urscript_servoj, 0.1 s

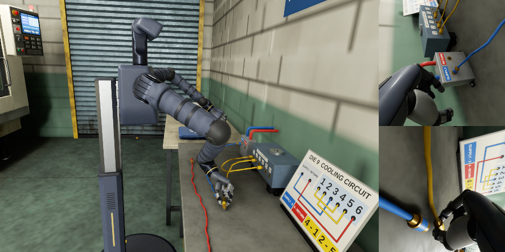R joints 63 42 -123 105 23 -102 97, 379 -357 867, -26 -66 -71, 93 -36 0, 3, tips 15 34 124, 16 60 125, 6 44 67, -10 40 60, -21 39 54. L joints 101 54 -137 86 12 15 21, 639 294 1040, 69 4 -73, -6 100 -1, 19, tips 15 -23 124, 15 -71 125, 7 -44 74, -10 -41 66, -22 -40 59. Torso joints 847. Base. Camera -15 -1165 1459, 26 93 -27, 97 -26 3
servoj([1.0935, 0.7307, -2.1460, 1.8367, 0.3949, -1.7743, 1.6965]) # right
rq_move(247) # right
set_thumb([0.015, 0.034, 0.124]) # right
set_index([0.016, 0.060, 0.125]) # right
set_middle([0.006, 0.044, 0.067]) # right
set_ring([-0.010, 0.040, 0.060]) # right
set_little([-0.021, 0.039, 0.054]) # right
servoj([1.7675, 0.9372, -2.3887, 1.5008, 0.2109, 0.2620, 0.3677]) # left
rq_move(204) # left
set_thumb([0.015, -0.023, 0.124]) # left
set_index([0.015, -0.071, 0.125]) # left
set_middle([0.007, -0.044, 0.074]) # left
set_ring([-0.010, -0.041, 0.066]) # left
set_little([-0.022, -0.040, 0.059]) # left
set_torso([0.847])
set_base([0.000, 0.000, 0.0000])

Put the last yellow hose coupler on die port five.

servoj([1.1599, 0.7864, -2.1805, 1.9508, 0.3264, -1.7718, 1.6299]) # right
rq_move(255) # right
set_thumb([0.017, 0.052, 0.117]) # right
set_index([0.019, 0.040, 0.118]) # right
set_middle([0.006, 0.044, 0.064]) # right
set_ring([-0.010, 0.041, 0.057]) # right
set_little([-0.021, 0.040, 0.052]) # right
servoj([1.7683, 0.9383, -2.3891, 1.5025, 0.2105, 0.2613, 0.3671]) # left
set_middle([0.006, -0.044, 0.073]) # left
set_little([-0.021, -0.040, 0.059]) # left
set_base([0.000, 0.000, 0.0002])
